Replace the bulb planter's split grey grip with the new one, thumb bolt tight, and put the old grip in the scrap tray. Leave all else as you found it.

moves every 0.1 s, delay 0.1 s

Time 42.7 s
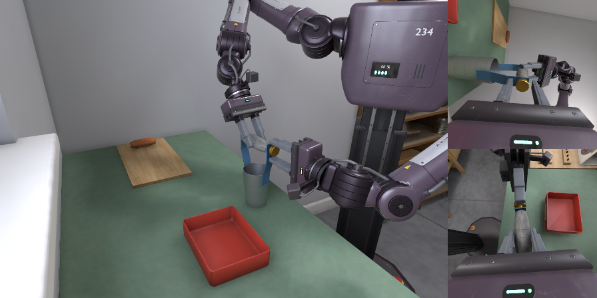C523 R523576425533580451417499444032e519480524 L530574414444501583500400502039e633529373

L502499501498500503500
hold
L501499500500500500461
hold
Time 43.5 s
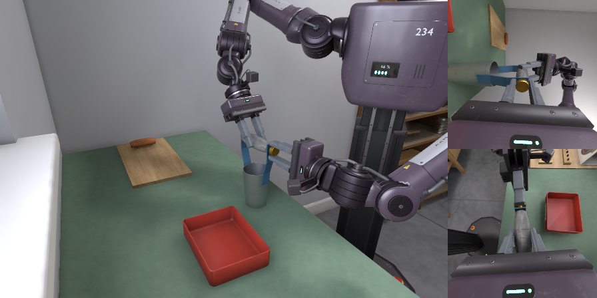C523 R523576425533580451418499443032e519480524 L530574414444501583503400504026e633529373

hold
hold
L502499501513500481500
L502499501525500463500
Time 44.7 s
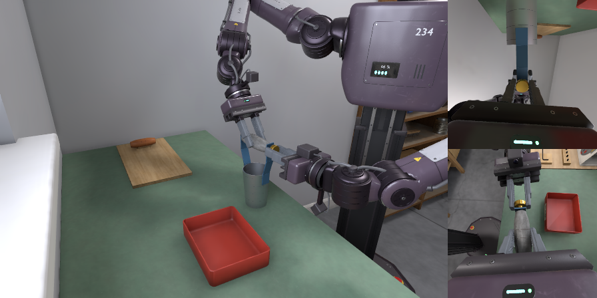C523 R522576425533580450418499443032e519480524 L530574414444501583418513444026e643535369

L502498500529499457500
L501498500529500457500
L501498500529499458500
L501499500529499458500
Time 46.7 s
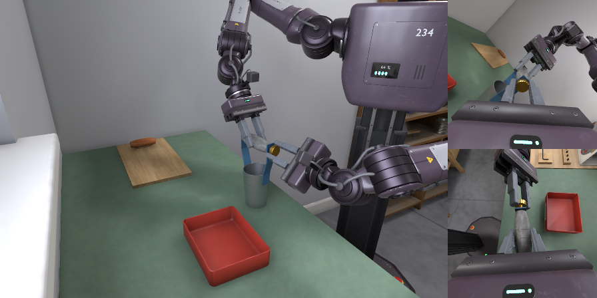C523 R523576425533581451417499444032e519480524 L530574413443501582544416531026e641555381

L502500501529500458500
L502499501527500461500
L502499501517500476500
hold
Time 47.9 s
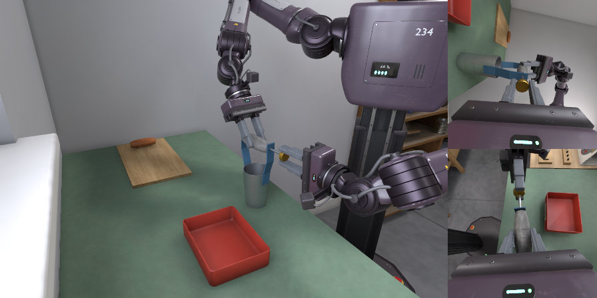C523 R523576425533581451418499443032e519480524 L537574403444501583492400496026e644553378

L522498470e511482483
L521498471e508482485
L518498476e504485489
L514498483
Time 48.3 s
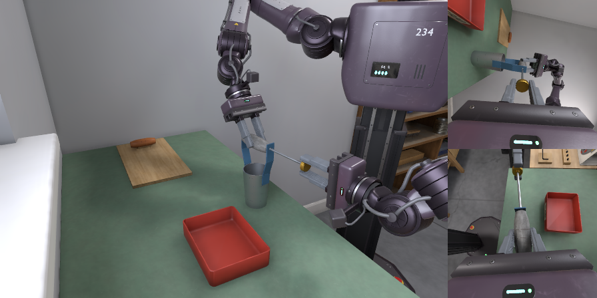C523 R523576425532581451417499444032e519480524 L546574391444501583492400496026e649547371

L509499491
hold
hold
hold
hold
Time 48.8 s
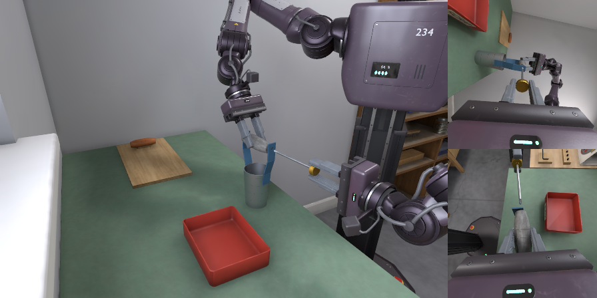C523 R522576425532581451417499444032e519480524 L548574388443501582492400496026e649545371

hold
L502499502
hold
L501499502
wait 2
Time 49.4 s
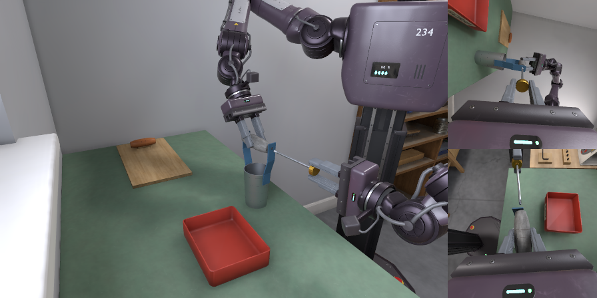C523 R523576425532581451418499443032e519480524 L548574388443501582492400496026e649546371

R502491501 L502499501
R502482500
R500475500
R495475502500501500500 L503498501
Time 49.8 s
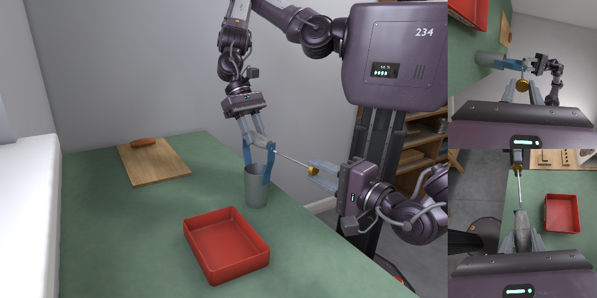C523 R523571425532581451417499444032e522478526 L548574388443501582492400496026e649546371

R478489505500505500500 L505497497
R461506508500508499500 L507497494
R454516508500510499500 L505498496
R454521505500511500500
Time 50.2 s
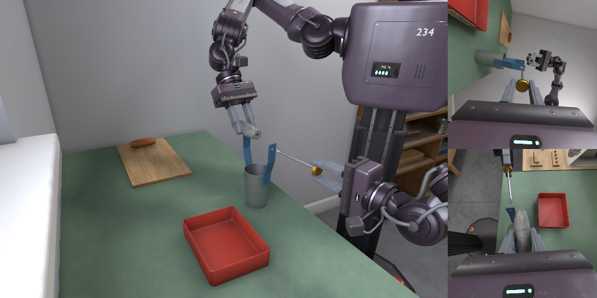C523 R510569427529580448413500451032e522478526 L549573386443501582492400496026e650545370

R459524495500511501500
R467527483500512501500 L503498501
R480527469500512501500
R493525458500511501500
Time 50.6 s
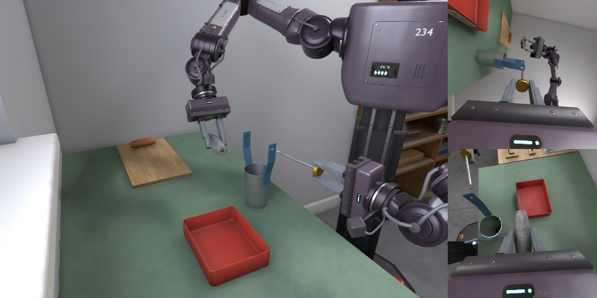C523 R493581423520581444406500467032e512489520 L549573386443501582492400496026e651545370

R504521454500509500500
R511518453500508500500
R514517453500507501500
R514516454500507501500
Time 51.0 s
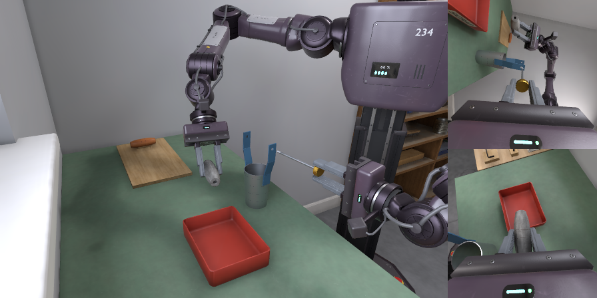C523 R494591402512581442402500480032e502513510 L549573386443501582492400496026e651545370

R514515455500506500500e495561465
R514514458500505500500e499550462
R511511467500504501500e501534468
R508507479500503501500
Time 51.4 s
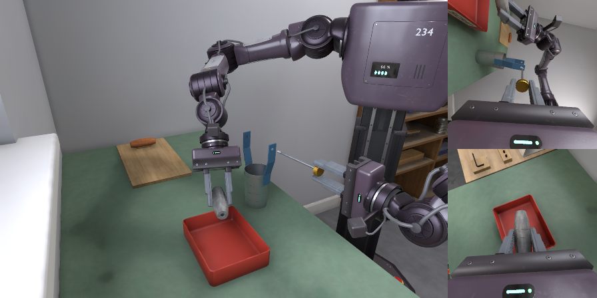C523 R500598383508581442401501488032e501534496 L549573386443501582492400496026e651545370

R505502491499502500500
hold
R501499501
hold
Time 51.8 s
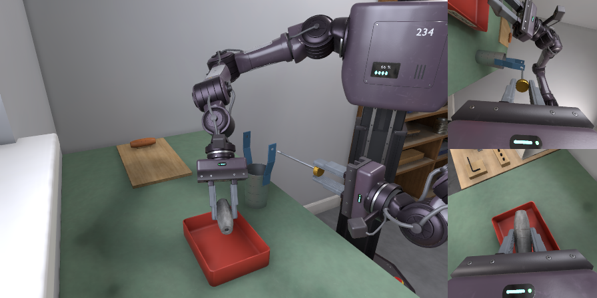C523 R501600379506581441400500491032e502536494 L550573386443501582492400496026e651545370

R501500500
R501506501 L502499501
R501515501
R501523501
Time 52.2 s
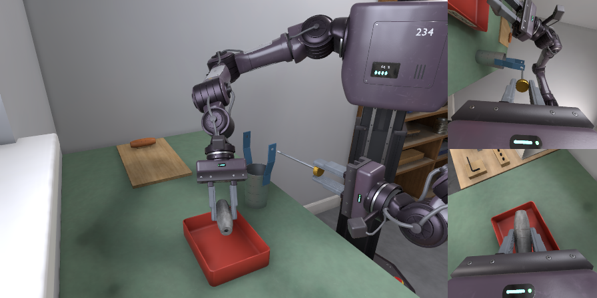C523 R501602378506581441400500490032e502537494 L550573386443501582492400496026e651545370

R501527501
R501526501
R501521501
R501515501
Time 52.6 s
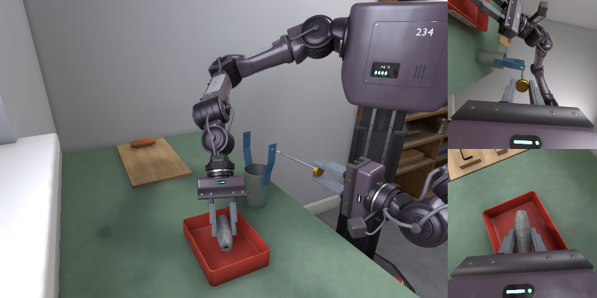C523 R501614378506581441400500490032e504542493 L549573386443501582492400496026e651545370

R501511501501500501524
R501506501
hold
hold
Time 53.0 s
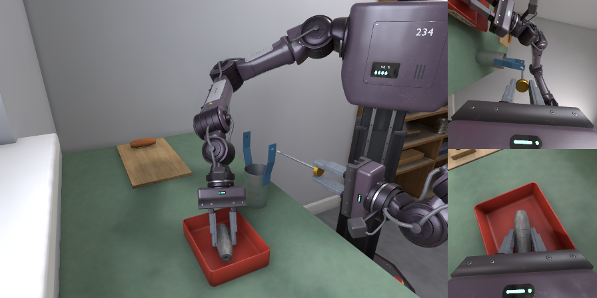C523 R500619379505581442400500490045e504543492 L550573386443501582492400496026e651545370

hold
hold
hold
hold
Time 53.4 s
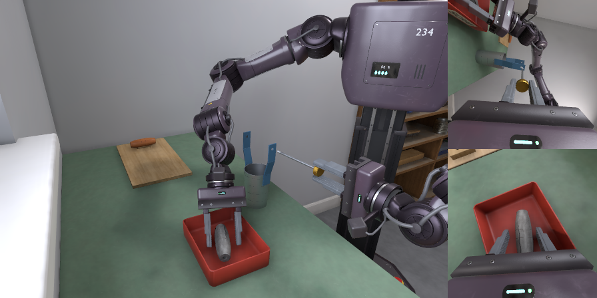C523 R500619379505581442400500490056e504543492 L549573386443501582492400496026e651545370

hold
R501487503
R501474506
R499463511499501500500
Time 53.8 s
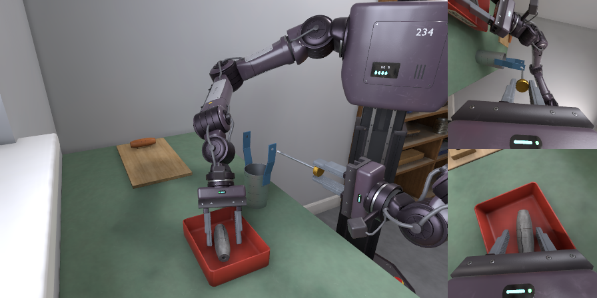C523 R500615379505581442400500490056e503540494 L549573386443501582492400496026e651545370

R497458518500502500500
R488467530500505500500
R480481540500509500500
R476491546500511499500
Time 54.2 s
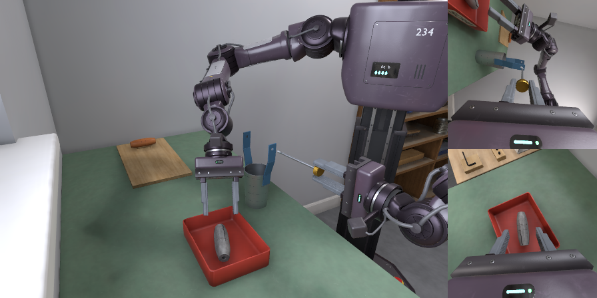C523 R496600390502581441400500497056e502524506 L550573386444501583492400496026e651545370

R474494547500511500500
R474495547500511500500
R475495547500511500510
R475495548500511500500e514461511
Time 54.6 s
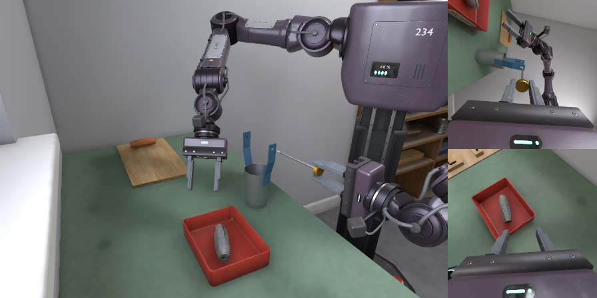C523 R484598410492581442401500514056e506498514 L549573386444501583492400496026e651545370

R474495548500512500500
R474495548500512500500
R475496548501511500500
R475497548501511500500
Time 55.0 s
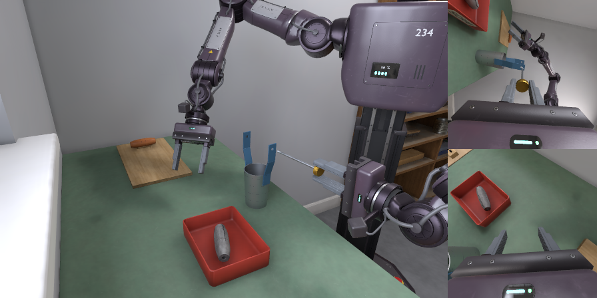C523 R472596432482581445405500532066e513484518 L550573386443501582492400496026e651545370

R475498548500512500500
R476499548500512500500
R476500549501511500500
R476501549501511500500
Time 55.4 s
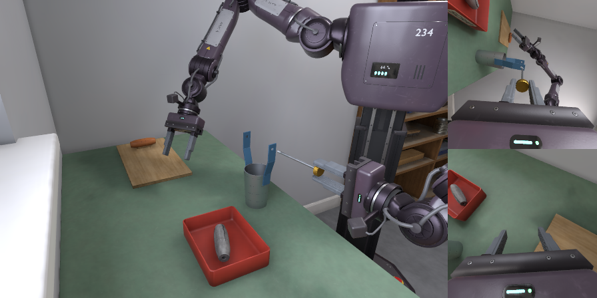C523 R461595453472582449412501548066e517479520 L550573386443501582492400496026e651545370

R476501550500512500500
R477502549500511500500
R477502549500511501500
R478503550500511501500
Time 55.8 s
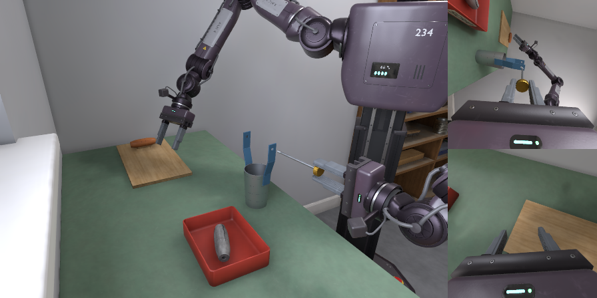C523 R450597475465582455422501563066e519479522 L550573386443501582492400496026e651545370

R479504550501511500500
R479504549501512500500
R478505550500512500500
R478505550500511500500
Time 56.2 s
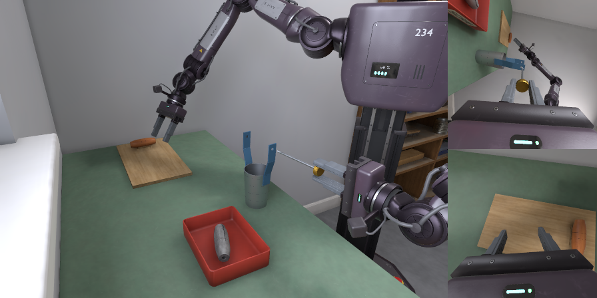C523 R439599497457582463435500576066e518482524 L550573386443501582492400496026e651545370

R479504550500511500500
R480504548500511500500
R481504544501510500500
R485502535501508501500
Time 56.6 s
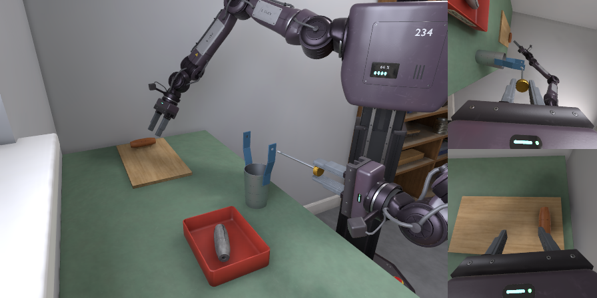C523 R430601519452583470448501585066e515490525 L550573386443501582492400496026e651545370

R491501524500506501500
R496500512
R500499504
hold
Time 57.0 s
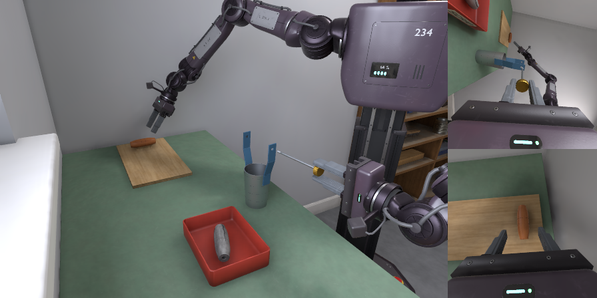C523 R425602528450582473454501589066e514493526 L550573386443501582492400496026e651545370

hold
hold
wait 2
R496506498
R491513496
